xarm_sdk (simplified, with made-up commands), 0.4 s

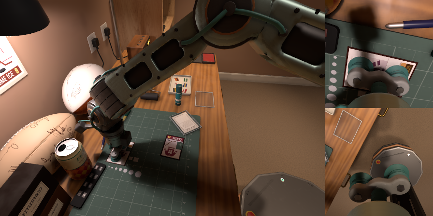R 501 60 298, 0 0 -100, 0 -100 0, 40. L 543 585 5, 0 0 -100, 64 -77 0, 0. Camera 194 663 490, 60 -43 -67, -59 -80 -1
right.set_servo_cartesian([501.4, 59.5, 297.9, -179.9, 0.0, 0.0])
right.set_gripper_position(850)
left.set_servo_cartesian([542.7, 585.3, 4.6, 179.9, 0.0, 39.5])
left.set_gripper_position(0)

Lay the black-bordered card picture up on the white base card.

right.set_servo_cartesian([501.5, 59.7, 297.9, -179.9, 0.0, 0.0])
left.set_servo_cartesian([541.1, 570.4, 36.5, 179.8, 0.0, 47.5])
